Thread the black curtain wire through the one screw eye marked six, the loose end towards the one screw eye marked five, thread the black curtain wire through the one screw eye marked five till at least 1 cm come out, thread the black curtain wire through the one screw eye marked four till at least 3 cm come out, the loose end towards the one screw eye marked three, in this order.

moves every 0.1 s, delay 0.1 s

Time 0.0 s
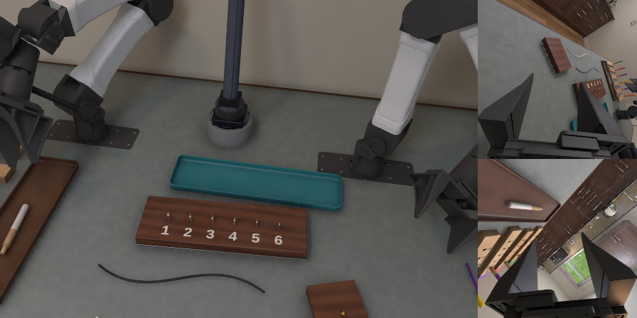C544 R411648392496552415577448464075 L579649360429540442431442544075

hold
R504500497500496502500 L503498496
R510501491501488505497 L508494491
R517504484501478509500 L512491486
R523507478501470513488 L513489483
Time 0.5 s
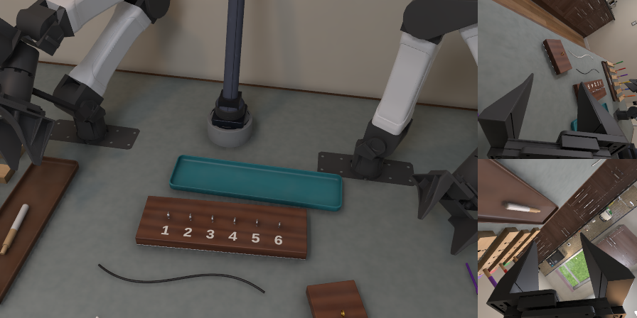C544 R414648391501553415581450470072 L581648358429540442431442544075

R528508475501464516500 L510491486
R529509474501461517487 L506494491
R530510474501460518500
R530513476502460517487 L501499498
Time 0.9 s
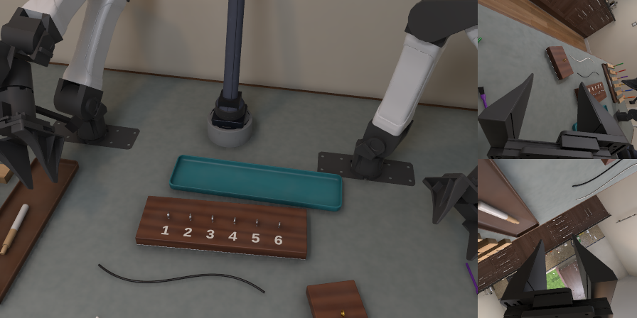C544 R423651383526557422594467507047 L584646354429540442431443544075

R531514477502460517500
R531513477501460517490
R531513477501460517500
R531513477502460517500
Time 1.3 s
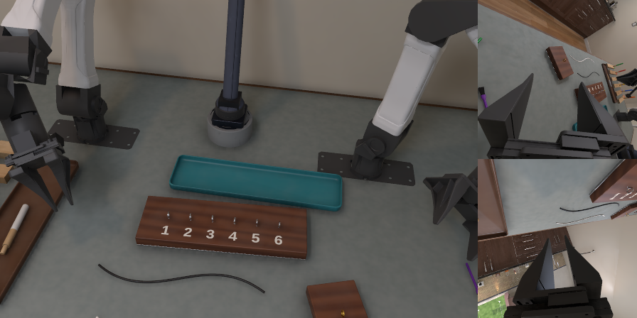C544 R433656375546566441585485550024 L584646354429540442431443544075

R529513478502462516500
R527513479502464515500
R522511483502470513500
R517509487502477510500
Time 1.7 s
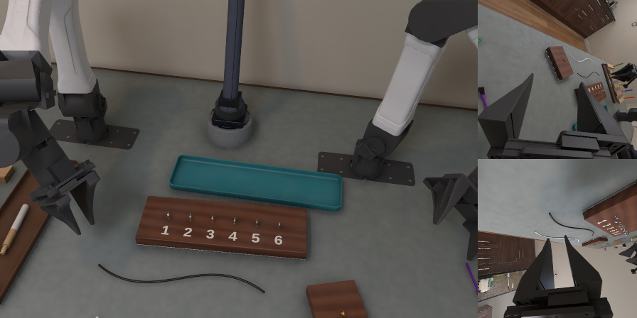C544 R443660368554576465557497582024 L584646354429540442431443544075

R511506491501485507500
hold
hold
hold
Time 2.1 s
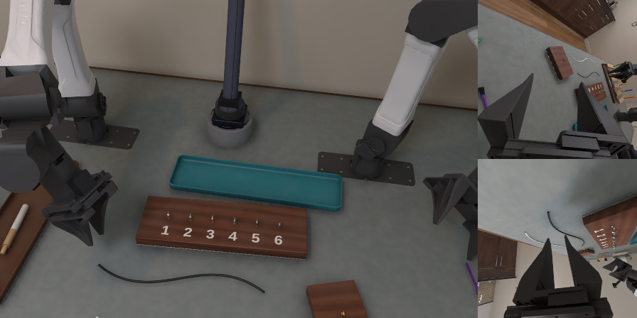C544 R446662365553581475543500590024 L584646354429540442431443544075

R501500498500498500500
R505504494500497500500
R511509490501495500500
R514515485501495499500
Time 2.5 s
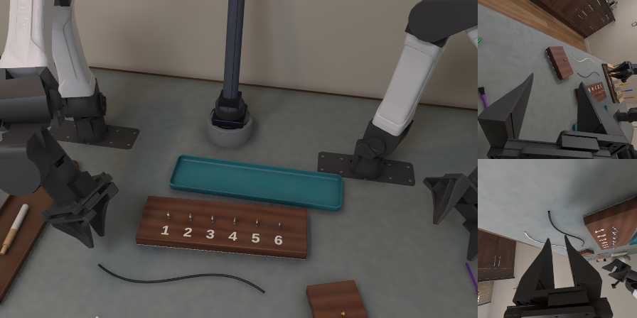C544 R447663364554581476541500591024 L584646354429540442431443544075

R517519482501494499500
R518522482501494499500
R518523484500495499500
R514523489500496499500
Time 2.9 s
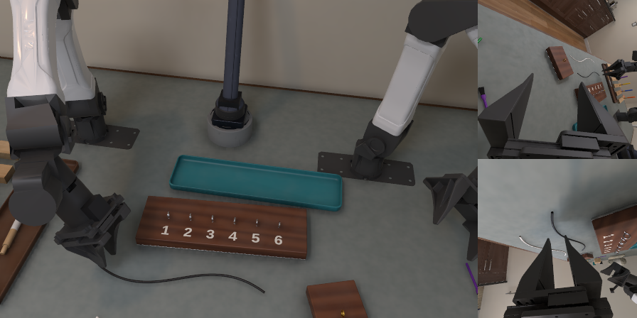C544 R452669359556581481535498593024 L584646354429540442431443544075

R509522494
R504519497
R502515500
R502511501
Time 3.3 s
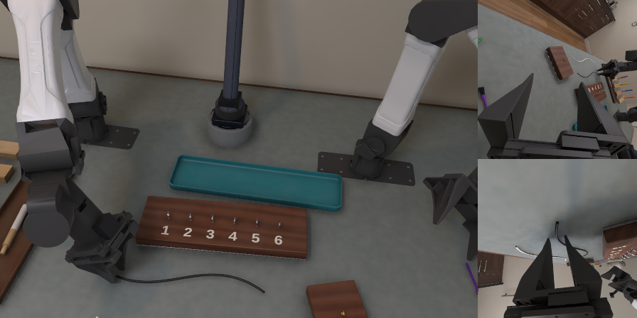C544 R455676357557580482533498594024 L584646354429540442431443544075

R502510502500500500476
hold
hold
hold
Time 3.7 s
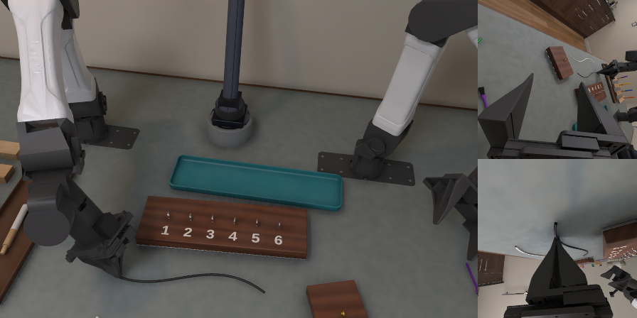C544 R455676357557580481534498594001 L584646354429540442431443544075

R501510501501499501500
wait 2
R499491499500498500500
R498471497499497498500
R501451497498493492500
R505436497495490486500
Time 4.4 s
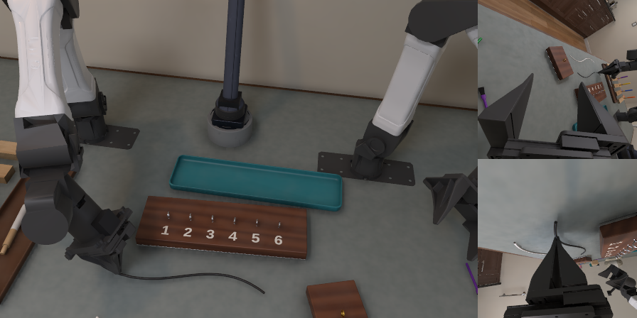C544 R454672357558580483532497595001 L584646354429540442431443544075

R509430499494488482500
R512430503493488481500
R516435507494487482500
R521439510495487484500
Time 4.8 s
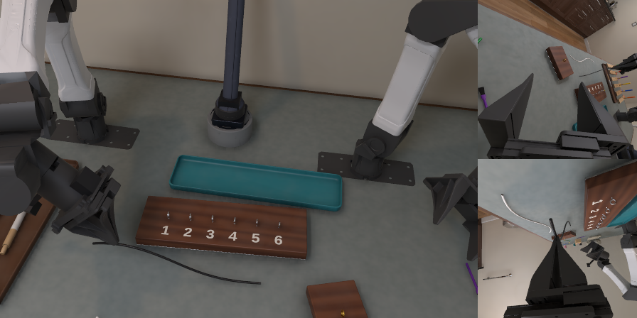C544 R457650357574566488518498598001 L584646354429540442431443544075

R529444514497486488500
R535450517498485493500
R545462523499483497500
R551474526500483499500
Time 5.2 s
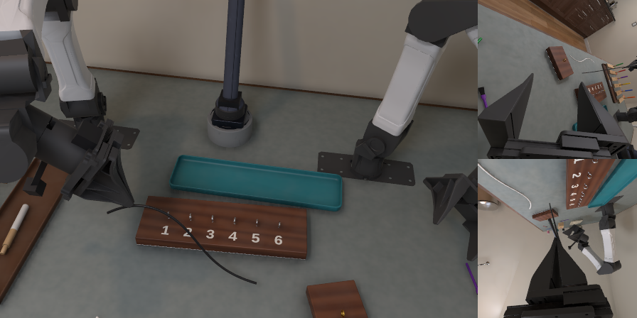C544 R467632362583556500501499600001 L584646354429540442431443544075

R554487527501483499500
R556495526501483499500
R558503525500483500500
R559508524500484500500
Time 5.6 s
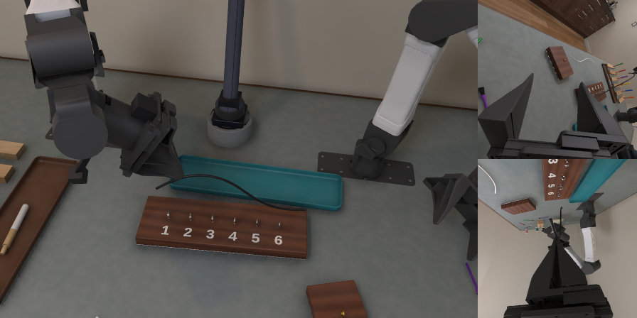C544 R485627371582555517481499598001 L584646354429540442431443544075

R560513520500488501500
R560517515499491503500
R559522511499495504500
R558526508498498506500
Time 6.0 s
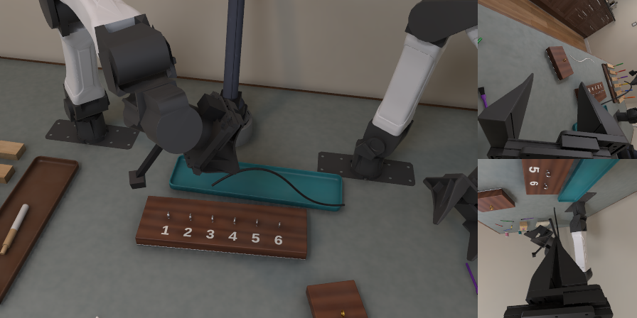C544 R505632378577557528467499594001 L584646354429540442431443544075

R556531505498501507500
R555535503497504509500
R551540501497507512500
R547544500497510515500
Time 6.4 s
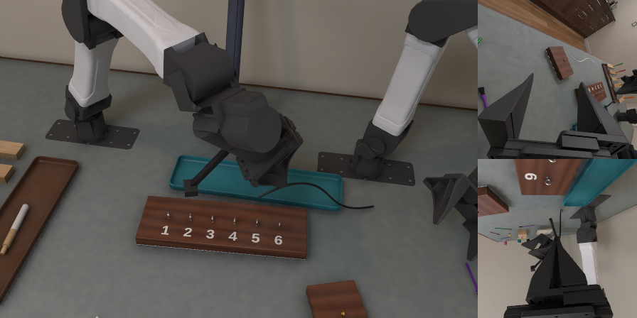C544 R524643380572564525469498595001 L584646354429540442431443544075

R540545498497512515500
R533543497497511514500
R523537497498509511500
R516529498498507508500
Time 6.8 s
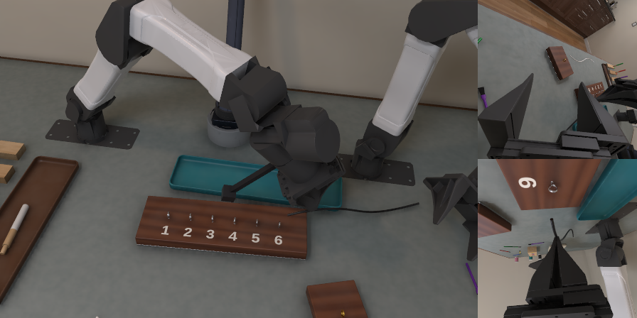C544 R537657379563577513482497598001 L584646354429540442431443544075

R508518500499504505500
hold
hold
hold
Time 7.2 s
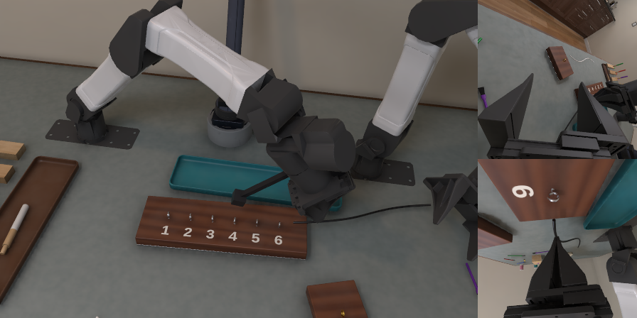C544 R539663379559580510487498599001 L584646354429540442431443544075

R499507501500501502500
R495512501500501503500
R491511500501501504500
R489507500501501505500
R491502499
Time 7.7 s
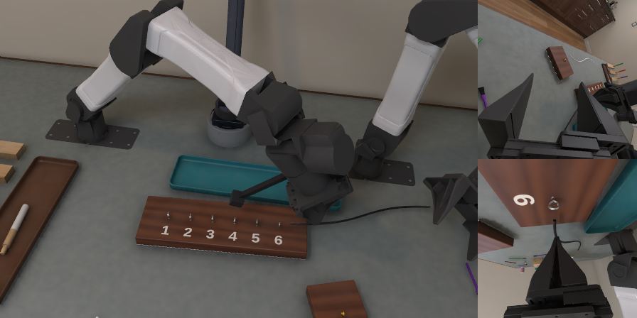C544 R537665378557582509488498599001 L584646354429540442431443544075

R492501497
R494500496
hold
hold
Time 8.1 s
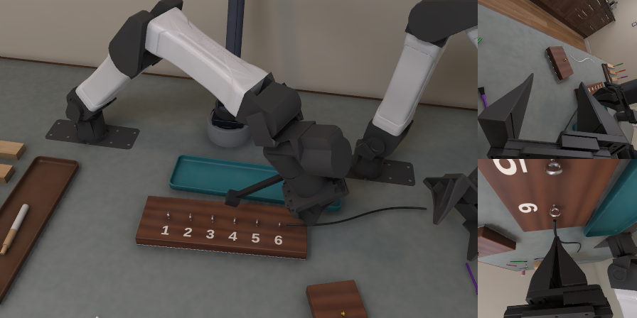C544 R535665378555583509488497599001 L584646354429540442431443544075

hold
R496500500
R495502501
hold
hold
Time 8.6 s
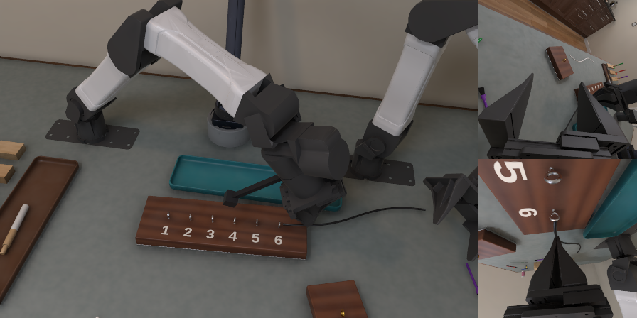C544 R534666379554583510488496599001 L584646354429540442431443544075

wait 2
R499496496
R499495494
R497494495
R494494497
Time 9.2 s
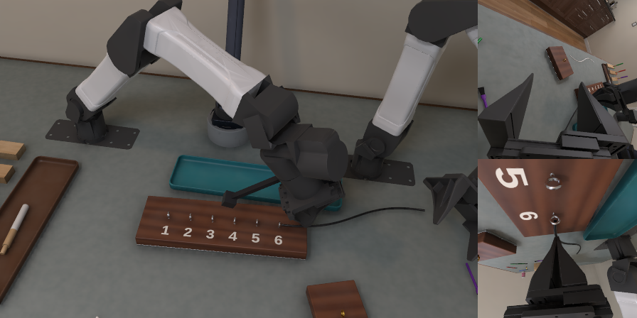C544 R534667378554584510488496599001 L584646354429540442431443544075

R491496500
R488498501
R485499501
R484499500
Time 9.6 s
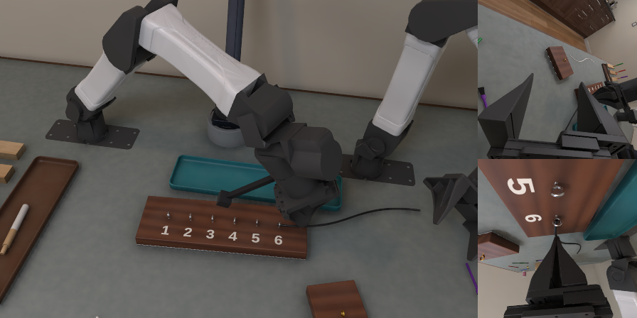C544 R531666378554584509488497599001 L584646354429540442431443544075

R484499500
R486498500
R489498499
R492498498
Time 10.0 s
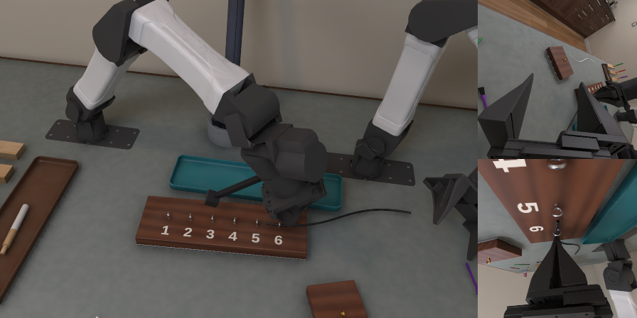C544 R526667379554584510488496599001 L584646354429540442431443544075

hold
hold
hold
R499498498499500500523
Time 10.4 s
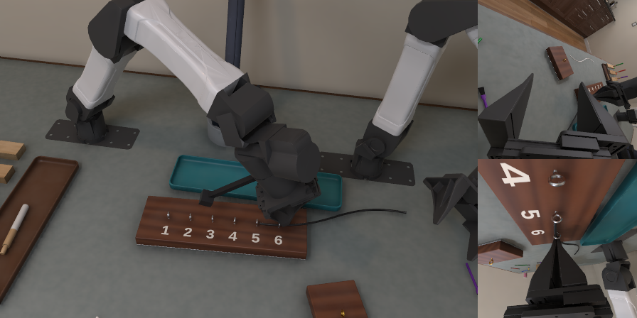C544 R524667379554584510488496599001 L584646354429540442431443544075

R499499498
R499499498
R499499498
R498500497
R498500498500501500500
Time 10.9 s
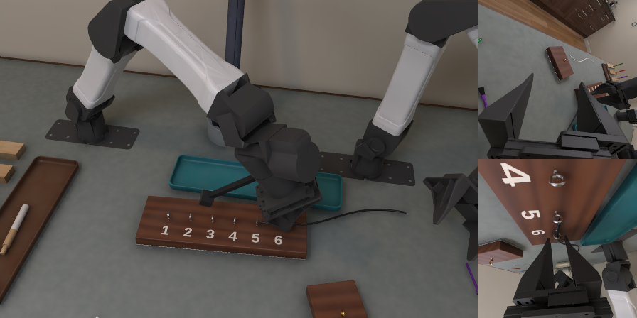C544 R524667379554584510488496599024 L584646354429540442431443544075

R494500500499505500500
R491500501499510500500
R488500503498514501500
R488499503498514500500
R492498502498510500500
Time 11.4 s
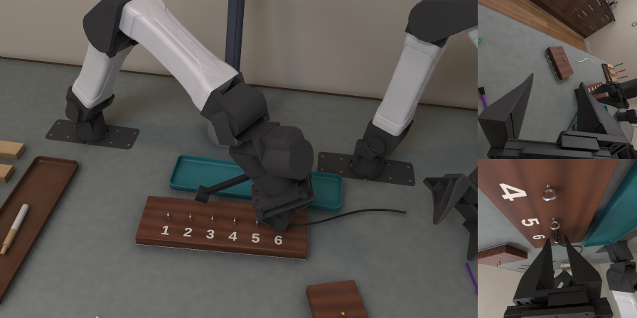C544 R522668380554584505497496600024 L584646354429540442431443544075

hold
hold
R500499501500501500500
hold
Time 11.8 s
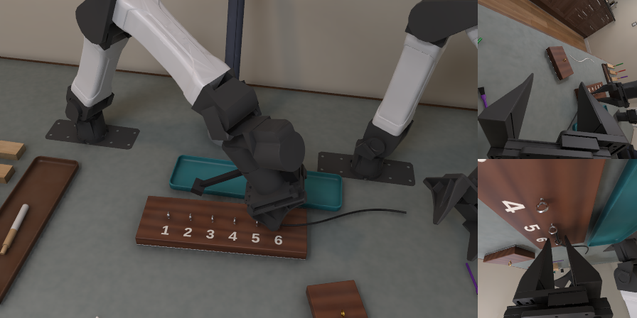C544 R520667380554584499506498600024 L584646354429540442431443544075

hold
R501498502499500499476
hold
hold
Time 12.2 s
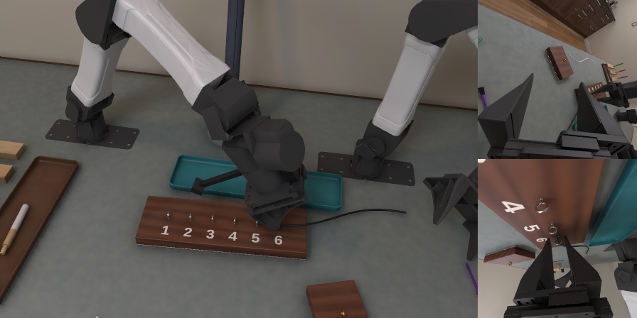C544 R520667380554584499506498600013 L584646354429540442431443544075

R501499501500500500500
R500499500
R499500499500496500500
R498501498500493500500
R498501498501493500500
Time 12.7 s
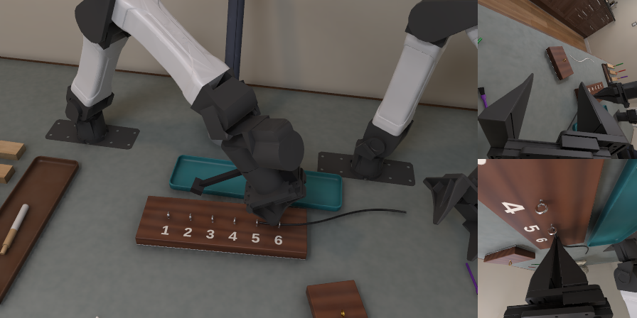C544 R519668380554584499505498600002 L584646354429540442431443544075

hold
hold
hold
R500499500
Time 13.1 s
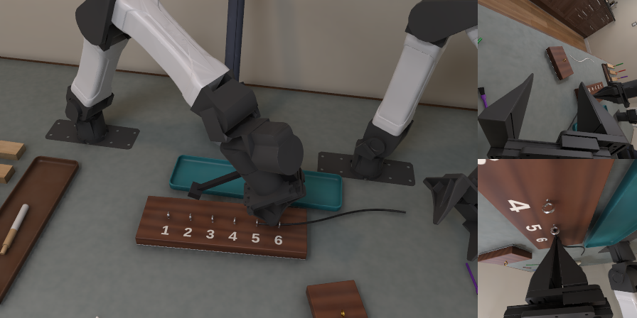C544 R519668379554584502499498600002 L584646354429540442431443544075

R500497501
R496497500
R492498500
R492498501
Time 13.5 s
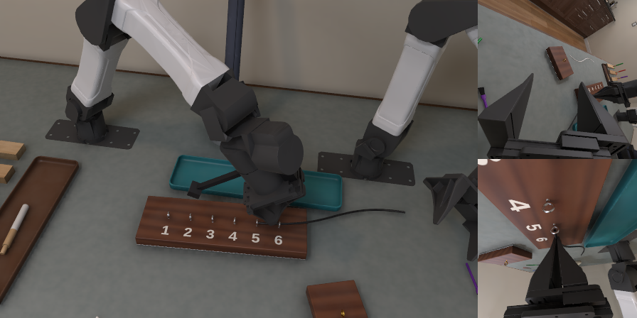C544 R519667380554584503500497600002 L584646354429540442431443544075

R492498501
R492498501
R492499502
R493499502
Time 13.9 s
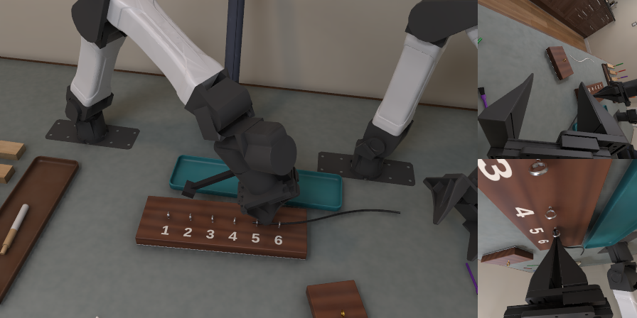C544 R516667380554584503500497600002 L584646354429540442431443544075

R495499502
R497499501
R498499501
hold
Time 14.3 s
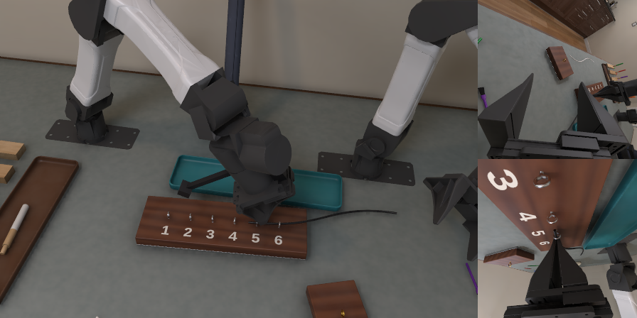C544 R514667380554584502500497600002 L584646354429540442431443544075

hold
R500497501500500500522
R502495501
R502493499
R503493498499500499500
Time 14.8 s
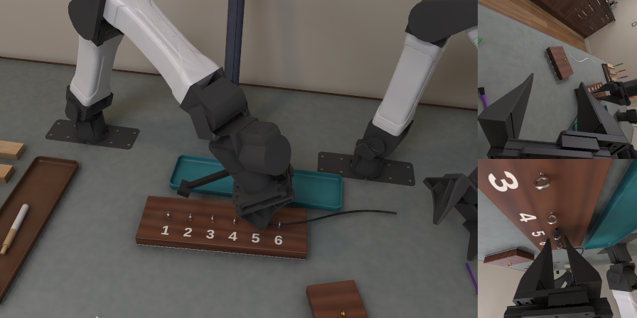C544 R515667380553585503499497600024 L584646354429540442431443544075

R503494499
R506496501
R520495502500498499500
R536497503500494498500
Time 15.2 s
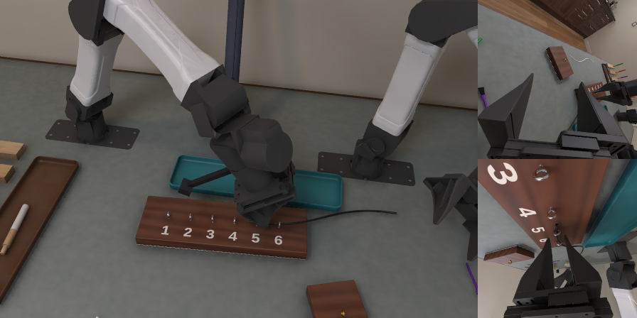C544 R516666380554584502499498600024 L584646354429540442431443544075

R545507504500489497500
R543517506501486497500
R529517506502489498500
R514511504
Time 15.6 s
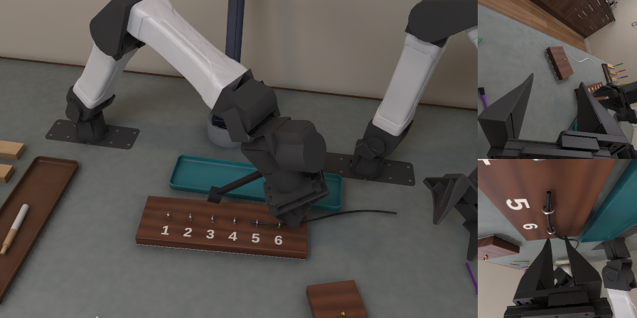C544 R530667381556582509487498599024 L584646354429540442431443544075

hold
hold
R502505501
R501507500501498501476
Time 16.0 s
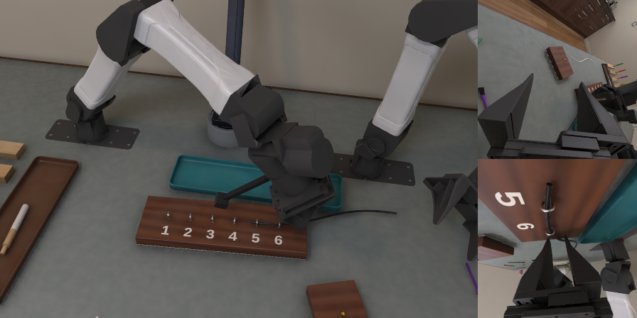C544 R532668381557582510485498599024 L584646354429540442431443544075

R501506501
hold
hold
R499506502501500501500
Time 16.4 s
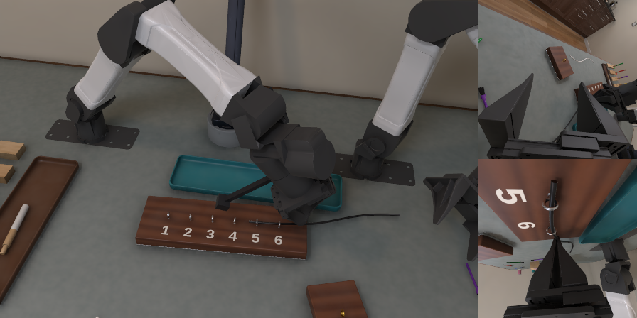C544 R532668381557582511484498599002 L584646354429540442431443544075

R495503500
R491501499
R487500498501500501500
R484500497501502501500
R484499497501505501500
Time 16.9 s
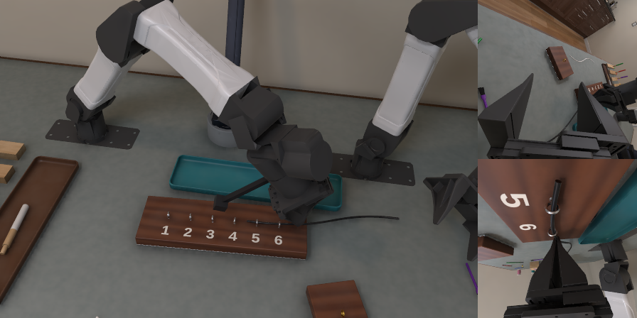C544 R530668380557581511484498599002 L584646354429540442431443544075

R486499498501506501500
hold
hold
hold
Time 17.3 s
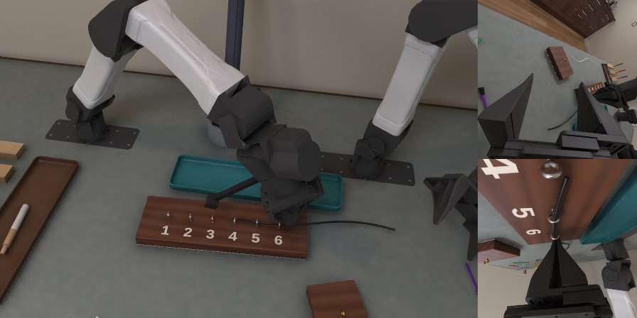C544 R527668380557581509488497599002 L584646354429540442431443544075

R497499500500500501523
R497499500501499501500
R496498499
R498497500500499500500
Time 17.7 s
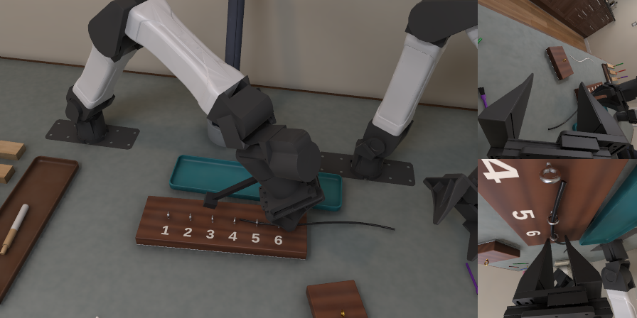C544 R526668380557582510488496599025 L584646354429540442431443544075

hold
R498497499
R489495499500503500500
R479494500500506500500
R467496501499510499500
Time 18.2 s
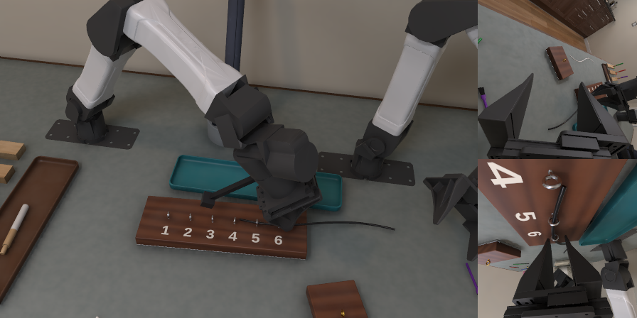C544 R524667380556582510489496599025 L584646354429540442431443544075

R462499502499512499500
R464502502499511499500
R471504502499509500500
R482504501
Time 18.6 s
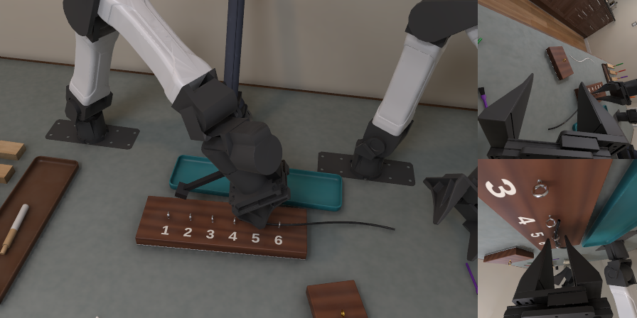C544 R513667380558582502501497600025 L584646354429540442431443544075

R491502501500503500500
hold
R498499499
R498499499500501500476
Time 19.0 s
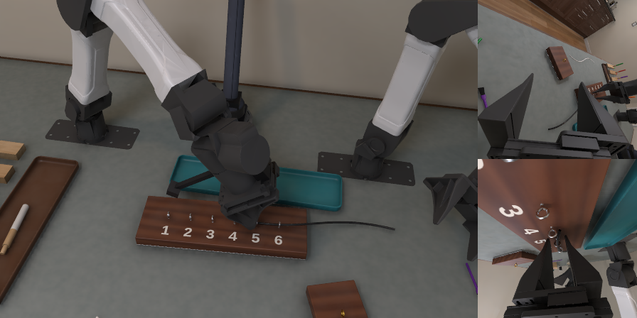C544 R510668381558582501504497600025 L584646354429540442431443544075

hold
hold
hold
hold
R500499501500500505500
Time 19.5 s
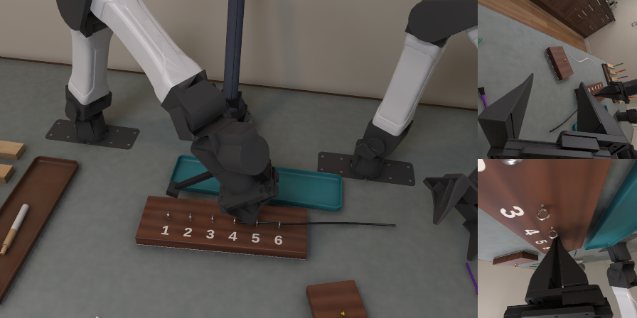C544 R510669381557582500504497600003 L584646354429540442431443544075

R501500502500499510500
R500501500501498514500
R499502501501497514500
R498502502501497511500
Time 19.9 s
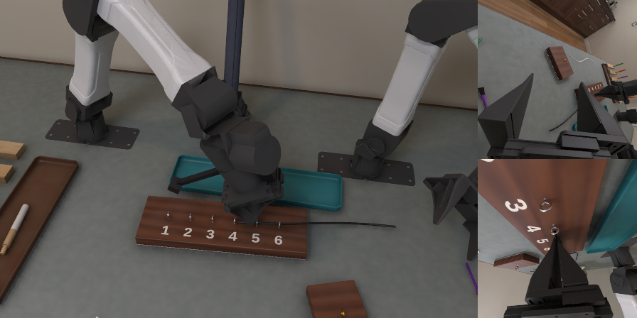C544 R510668381548588501503497600003 L584646354429540442431443544075

hold
hold
hold
R496500499501500501500
R493498498
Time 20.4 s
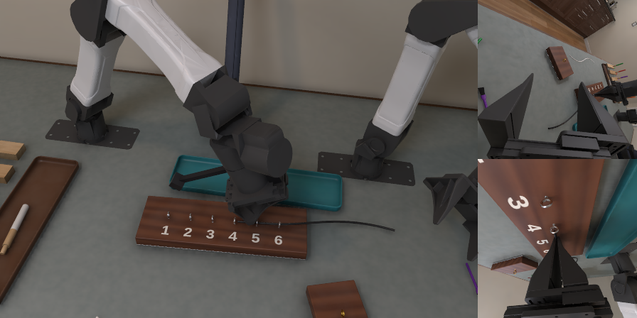C544 R509668381543590502502497600003 L584646354429540442431443544075

R492498500
R492497501
R492496502
R491497502
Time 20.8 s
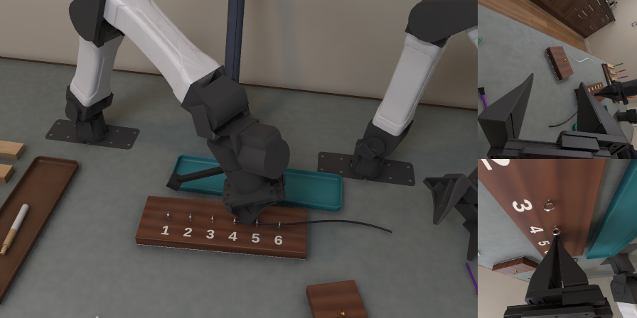C544 R507668380542591502502497600003 L584646354429540442431443544075

R491499502
R491500502
R491499502
R493499502
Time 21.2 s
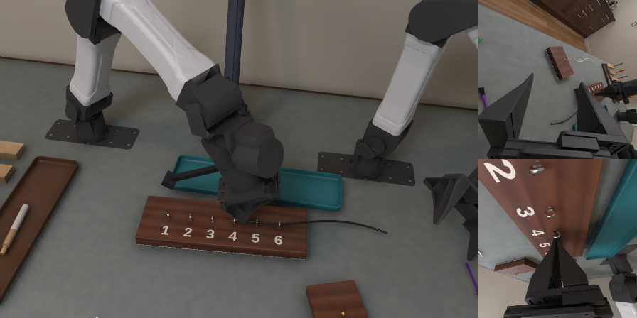C544 R505668381542591502502496600003 L584646354429540442431443544075

hold
hold
hold
R499496501500500500522
R500494500
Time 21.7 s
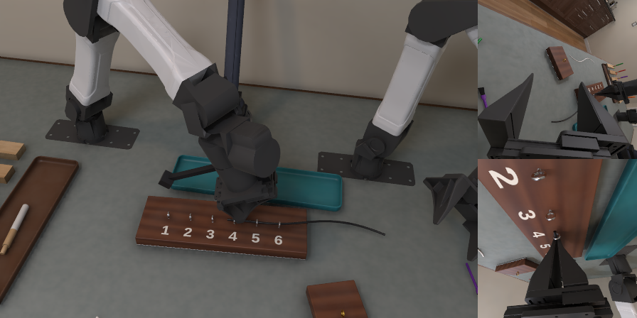C544 R504668381542591502502496600003 L584646354429540442431443544075

R500493499500501500500
R502492498499501499500
R502493498
R504494499
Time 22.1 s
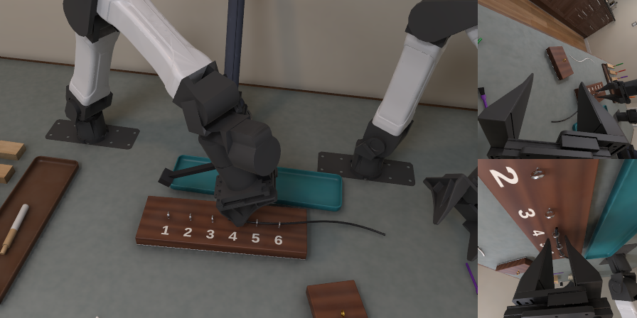C544 R505667382542591503502496600025 L584646354429540442431443544075

R514496499
R527497499
R541497499500496497500
R549498500500491494500
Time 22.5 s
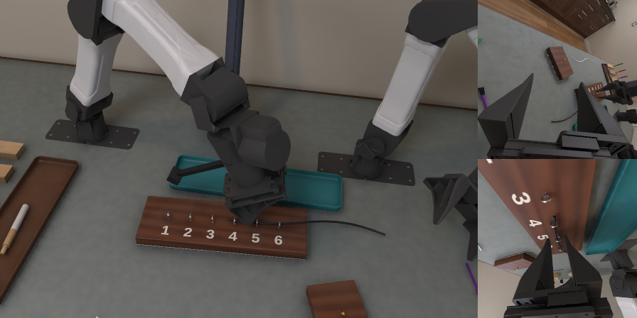C544 R510665381543590502502497600025 L584646354429540442431443544075

R552501501501487491500
R550506503501485490500
R542512503501486491500
R531514504500489492500
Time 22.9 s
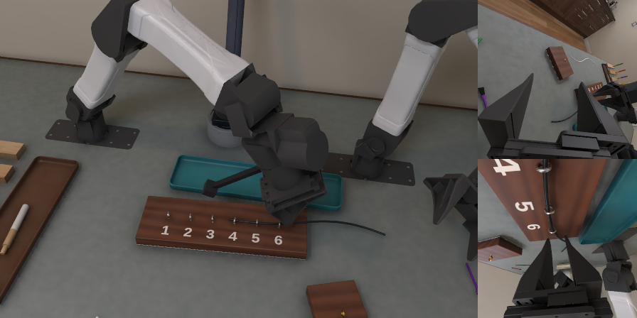C544 R528665381552585509487497599025 L584646354429540442431443544075

R519511503500493495500
hold
hold
R504503500
